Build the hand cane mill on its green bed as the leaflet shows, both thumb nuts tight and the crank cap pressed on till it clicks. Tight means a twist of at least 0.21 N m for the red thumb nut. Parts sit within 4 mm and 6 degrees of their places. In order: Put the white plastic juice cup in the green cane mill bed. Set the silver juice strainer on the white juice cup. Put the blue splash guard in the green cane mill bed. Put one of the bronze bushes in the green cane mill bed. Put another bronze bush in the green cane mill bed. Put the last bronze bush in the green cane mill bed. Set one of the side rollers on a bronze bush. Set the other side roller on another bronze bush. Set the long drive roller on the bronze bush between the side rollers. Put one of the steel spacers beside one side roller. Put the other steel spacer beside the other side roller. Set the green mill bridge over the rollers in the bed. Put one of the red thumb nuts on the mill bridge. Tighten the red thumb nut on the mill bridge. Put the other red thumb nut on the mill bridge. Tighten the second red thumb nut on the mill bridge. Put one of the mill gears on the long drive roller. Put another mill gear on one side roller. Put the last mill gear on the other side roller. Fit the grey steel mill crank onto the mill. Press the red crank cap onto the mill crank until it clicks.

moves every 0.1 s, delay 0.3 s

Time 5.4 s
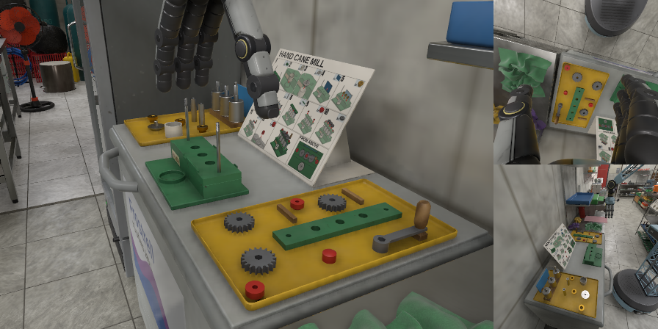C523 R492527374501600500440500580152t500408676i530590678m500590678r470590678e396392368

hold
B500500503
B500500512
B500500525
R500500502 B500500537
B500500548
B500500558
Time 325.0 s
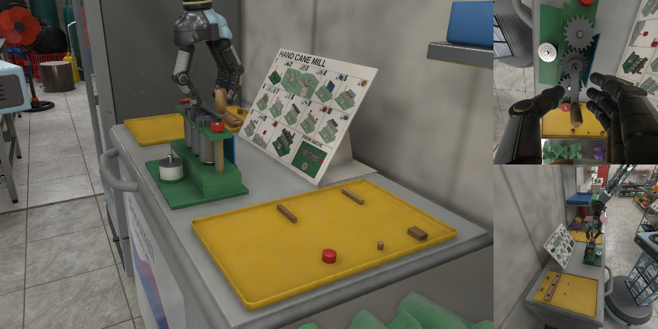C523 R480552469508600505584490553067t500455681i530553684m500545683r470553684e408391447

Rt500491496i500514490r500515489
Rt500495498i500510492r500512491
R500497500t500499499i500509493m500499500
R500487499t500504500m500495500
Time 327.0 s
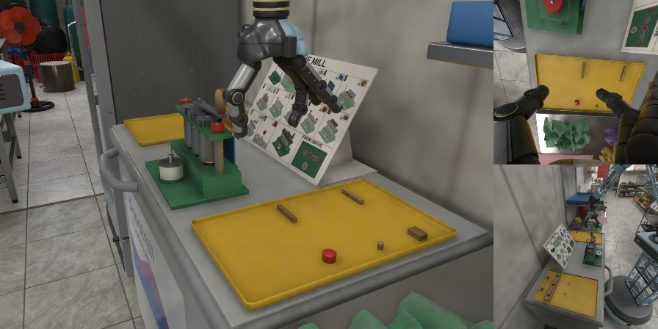C523 R516557420502600502589497546082t500440676i530625657m500546678r470625657e435407427

R532531456499503500500t500510500m500495500
R526537465t500511500m500496500
R519543475499501500500t500512500m500497500
R510539488t500512500
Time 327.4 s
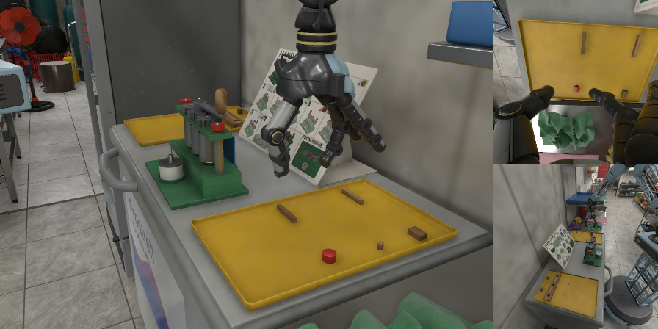C523 R530568400500600501590500543058t500451676i530625657m500532678r470625657e450422418

R503529497t500508500m500499500
R499515501t500506498i500498502m500488497r500499501
Rt500501500i500501500m500499500r500500499
Rt500504500
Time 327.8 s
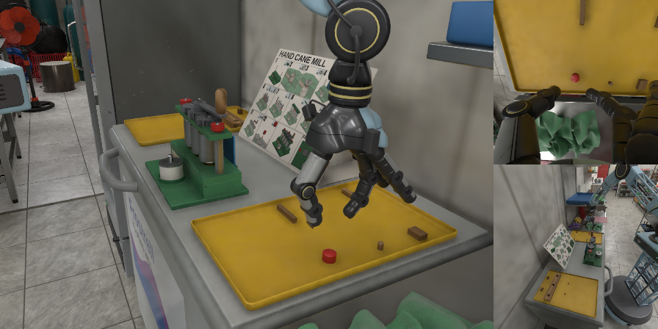C523 R537585391499600501591501541042t500464676i530625657m500528678r470625657e459435413

Rt500506499i500498501m500494499r500499500
Rt500514496i500494505m500481493r500498502
Rt500501501i500501499m500503501r500505496
Ri500503497r500505496
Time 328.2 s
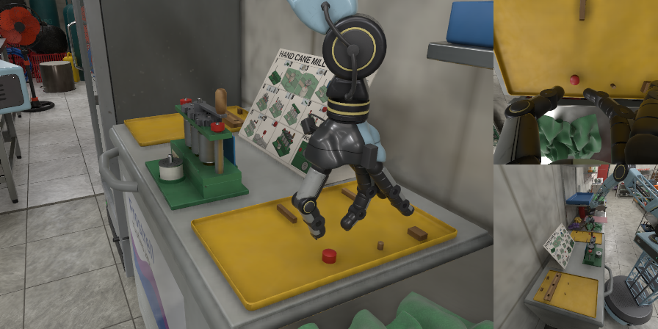C523 R537587391499600500591500541034t500468676i530625657m500526678r470621661e459435413

Rt500495502i500504497r500505496
R500502500i500505496r500503497
R499512500
R498522500i500505496
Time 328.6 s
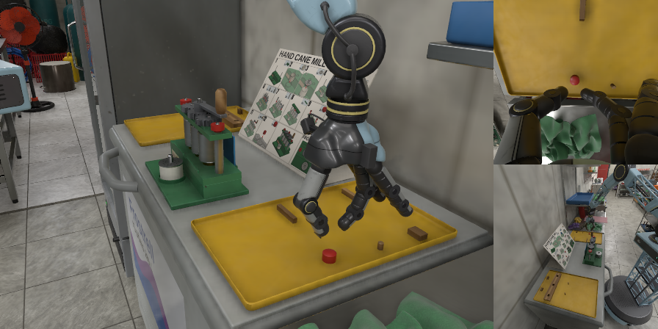C523 R537587391500600500591500541026t500473675i530619662m500522677r470622660e459435413

R498526500r500504497
R499523500
R499519500r500502498
R500515500i500502498
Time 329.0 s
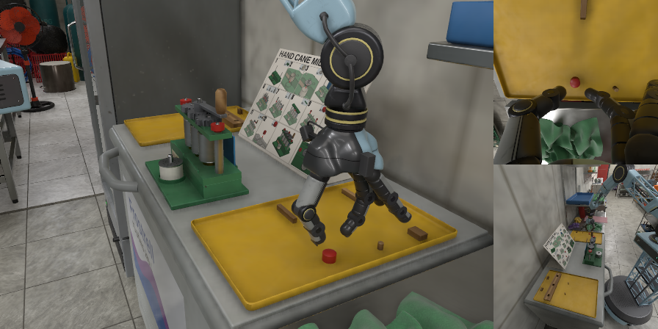C523 R536593391499600500591501541033t500470676i530624658m500527678r470622660e462439412

R500509500
hold
Rm500501500
Ri500503497
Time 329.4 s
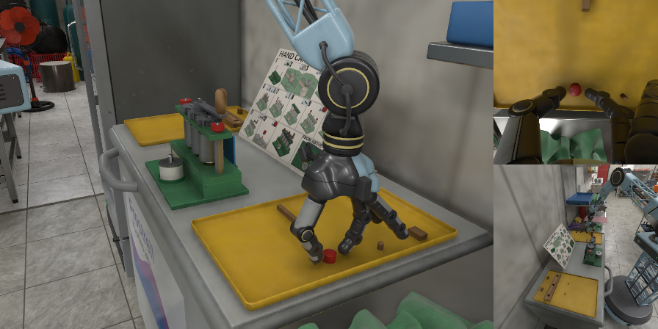C523 R536600391499600500591501541033t500470676i530623659m500527678r470625657e464443411

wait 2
Rt500503500i500502498m500498500
R500501500t500507500m500494500
Rt500510500m500490500
R500501500500501499500t500512500m500489500
Rt500502499m500497499
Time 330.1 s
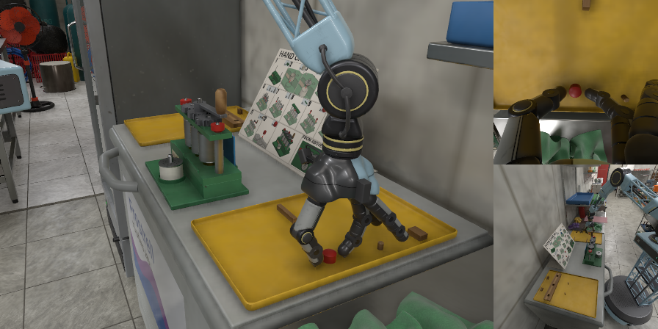C523 R536601391499600500591501541030t500472676i530622660m500525678r470625657e464443412

Rt500505497i500500499m500492496r500495504
Rt500509496i500496503m500485493r500493506
Rt500510496i500493505m500484494r500493506
Rt500511497i500494504r500492506
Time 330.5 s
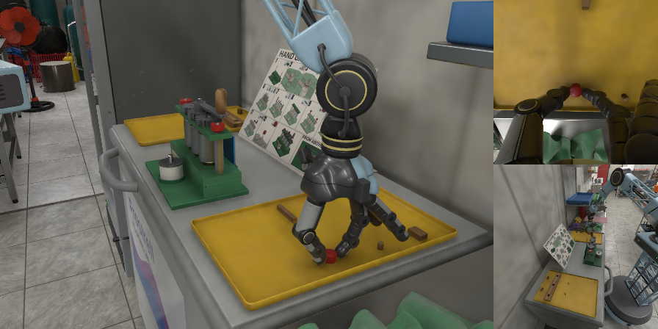C523 R536601391500600500591500541020t500477676i530621661m500520678r470624658e464443412

Ri500497502r500492506
R500499500i500499500r500492506
R500491501r500492505
R500479501r500492505
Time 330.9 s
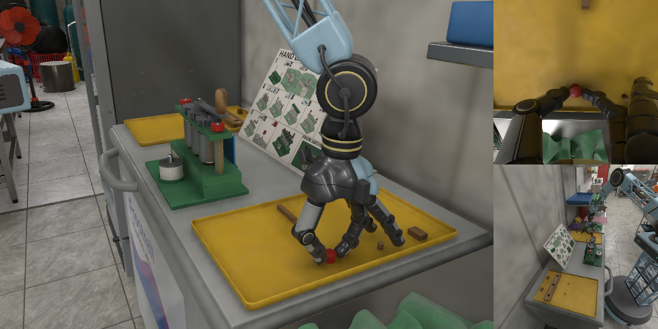C523 R536601391500600500591500541018t500478675i530608670m500519677r470615665e464443412

R499464501i500504497m500484494r500492504
R498453501r500492504
R496444505
R492439511500499501500r500494503
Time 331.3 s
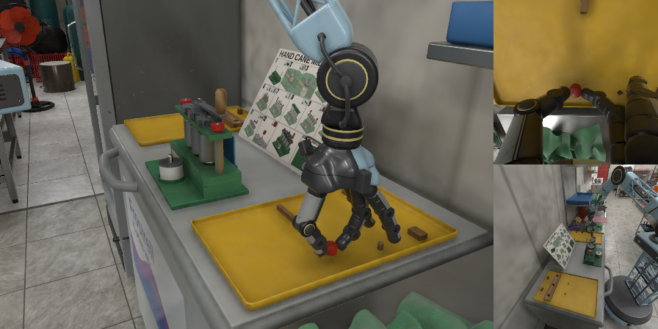C523 R536593391500600500591500541018t500478675i530602674m500520677r470604672e461437412

R487439519
R483442525500499501500
R477448533500499501500
R472455538500499501500
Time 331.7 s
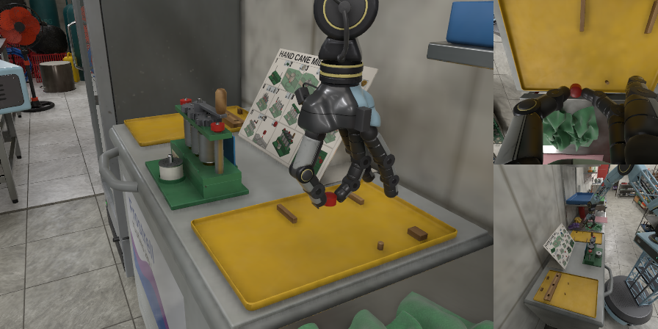C523 R533568395501600500591499541018t500478675i530602674m500520677r470597676e449421417

R469463544500498501500
R466469548
R464476551500498501500
R463481552500498501500
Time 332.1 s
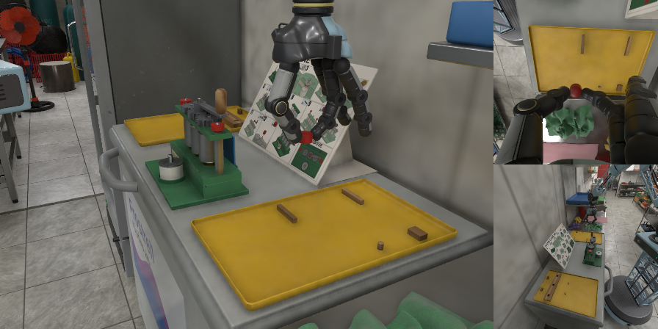C523 R524550408501600500591499542018t500478675i530602674m500520677r470596676e438409424

R463484553
R463485553501498501500
R462485553
R461486552500498501500
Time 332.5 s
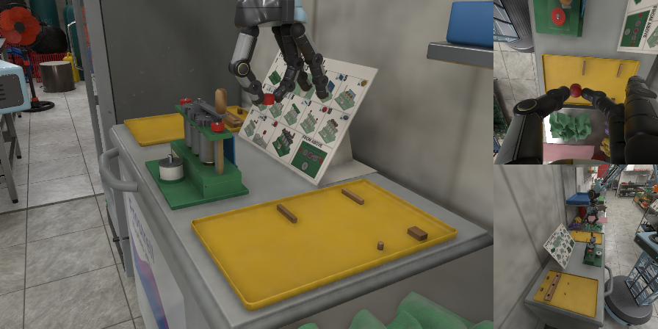C523 R507540432501600499589499545018t500478675i530602674m500520677r470596676e418395436

R461489552500498502500
R462493553500498502500
R463500553500498501500
R464509550
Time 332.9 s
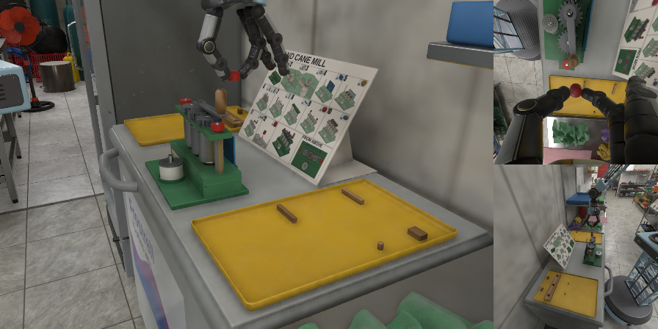C523 R491534455501600500588499548018t500478675i530602674m500520677r470596676e404389442

R471523539501499501500
R481533527
R491534513
R497528505500499500500
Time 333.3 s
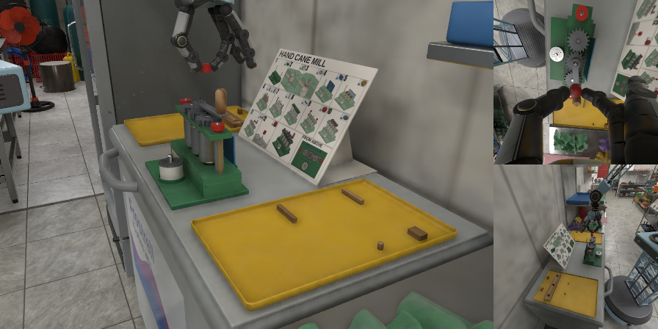C523 R476538475500600499587500549018t500478675i530602674m500520677r470596676e399387448

R499516500
R500505500
hold
hold
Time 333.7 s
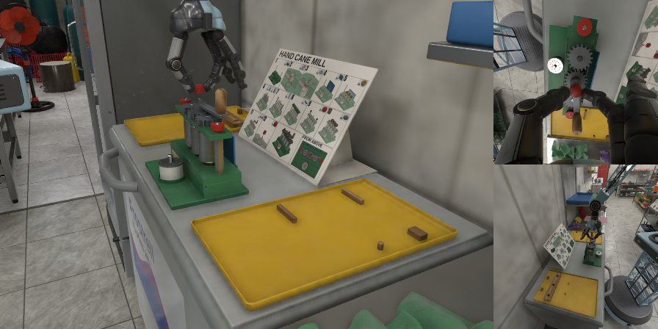C523 R474550479500600499586501550018t500478675i530602674m500520677r470596676e406391452

hold
hold
hold
R500501499
R501503499
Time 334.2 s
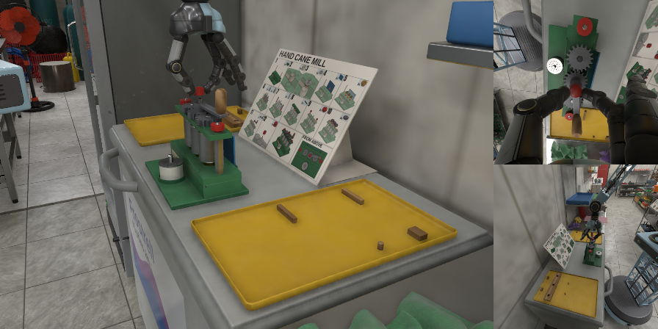C523 R474550479500600500586500550018t500478675i530602674m500520677r470596676e406391452

R501505499
R500505500
R500504500
R500504500
hold
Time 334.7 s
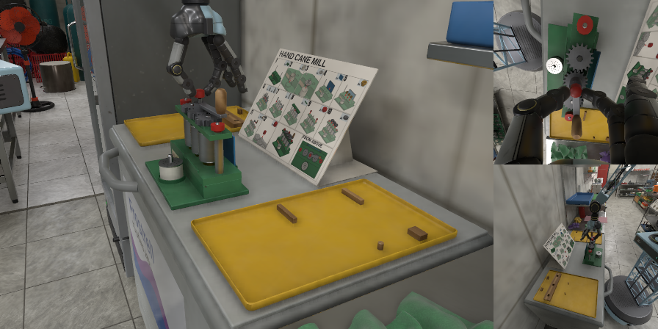C523 R474551478500600500586500550018t500478675i530602674m500520677r470596676e407391453

hold
hold
R499503500t500512495i500507496m500481492
R500505500t500518492m500472487
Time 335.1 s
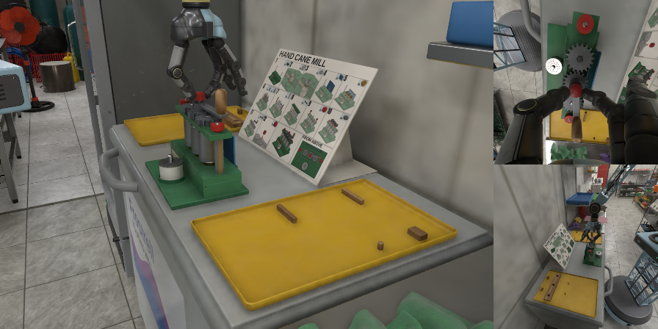C523 R474552478500600500586500550018t500478675i530602674m500520677r470596676e408392453

R500506500t500519492m500471487
R500505500t500519492i500503498m500470486
R499506500r500499500
R500507500
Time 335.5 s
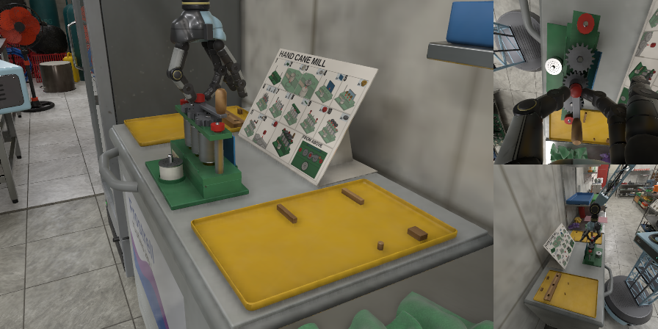C523 R474554478500600500586500550017t500479675i530606672m500519677r470596676e409392453

R500507500
hold
hold
R500503501t500514495m500477491
R500500501t500511496m500482494r500499500
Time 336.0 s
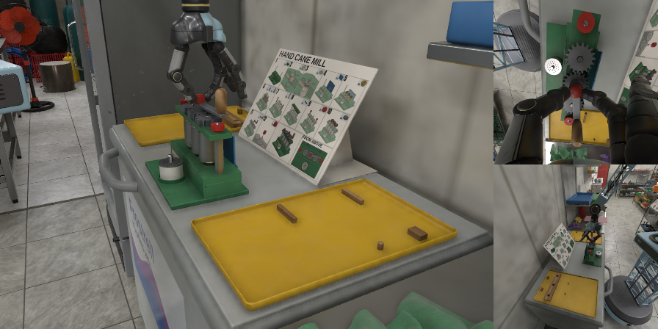C523 R474554478500600500586500550017t500479675i530606672m500519676r470594676e410393453

R499500500t500509497m500486495
R499500500t500507498m500489497
R500498500t500506498m500490497r500501500
R500497500m500492498
R500495500t500505499
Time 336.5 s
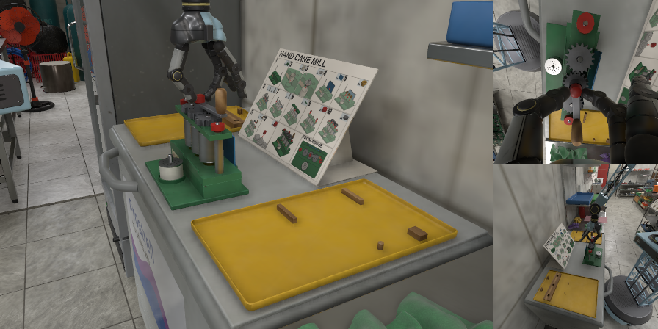C523 R474554478500600500586500550018t500478675i530606672m500519677r470594676e409392453

R500493500i500503498m500493498r500501500
Rt500504499r500503499
Rt500504499i500504497r500504498
Rt500503499i500505497r500504498
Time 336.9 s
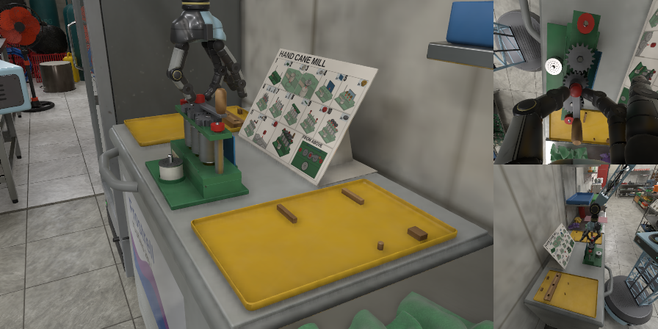C523 R474553478500600500586500550019t500478676i530606672m500520678r470595676e409392453

Rt500503499r500504498
Ri500505496r500504498
hold
Rt500502499m500497499
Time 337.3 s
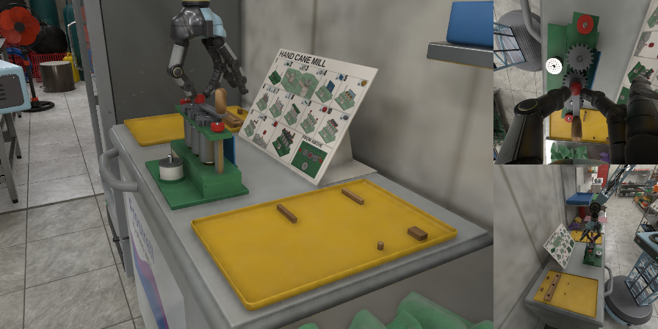C523 R474552478500600500586500550015t500480675i530608670m500518677r470599674e408392453

Rt500501500i500500501m500499500r500499500
Rt500499500i500498502m500501500r500498501
hold
R500500500500501500500t500498500i500499501m500501500
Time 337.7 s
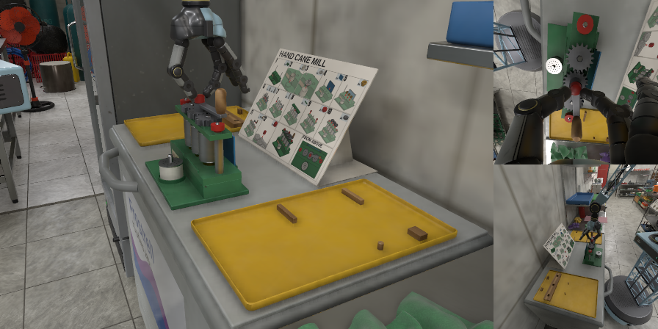C523 R474552478500600500586500550014t500480675i530611667m500518677r470602673e408392453

Rt500498500m500501500
R500500500500500500500t500496500m500504500
R500499500t500493500i500504497m500509500r500508496
R500496500t500490500i500506495m500511500r500515491
